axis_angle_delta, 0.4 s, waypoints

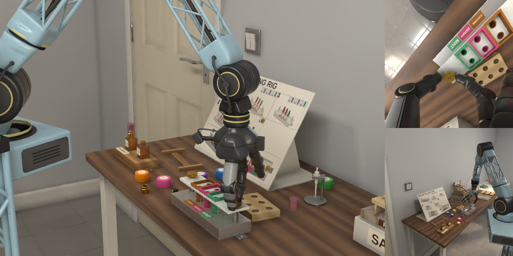R 318 -522 897, 1 0 -100, 95 32 1, 30, tips 0 -28 176, 30 125 157, 0 26 178, -30 124 157. Base. Camera -732 -1222 1452, 75 59 -30, 62 -79 0

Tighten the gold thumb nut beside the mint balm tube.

position: 0.0 0.0 -0.2; rotation: -0.01 0.01 1.00 2.7; gripper: 2.2; thumb: 0.0 0.7 0.0; index: 0.0 -0.1 0.1; middle: 0.0 -0.2 0.0; ring: 0.0 0.0 0.0
base: 0.0 0.0 0.0
